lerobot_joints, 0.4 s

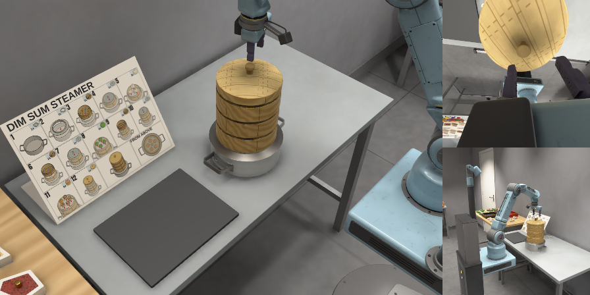R joints -13 25 8 85 -27 82 -22, 560 165 368, 1 0 -100, 34 -94 0, 59. Torso joints 535. Base. Camera -115 978 1085, 49 -51 -70, -72 -70 1
{"j1.pos": -13.1, "j2.pos": 25.4, "j3.pos": 7.7, "j4.pos": 85.0, "j5.pos": -27.4, "j6.pos": 82.3, "j7.pos": -22.3, "grip.pos": 82, "t1.pos": 534.8, "forward.pos": 0.0, "left.pos": 0.0, "turn_left.pos": 0.0}

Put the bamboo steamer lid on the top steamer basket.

{"j1.pos": -11.9, "j2.pos": 13.5, "j3.pos": 8.0, "j4.pos": 96.5, "j5.pos": -26.0, "j6.pos": 82.9, "j7.pos": -23.4, "grip.pos": 100, "t1.pos": 534.7, "forward.pos": 0.1, "left.pos": 0.2, "turn_left.pos": 0.0}
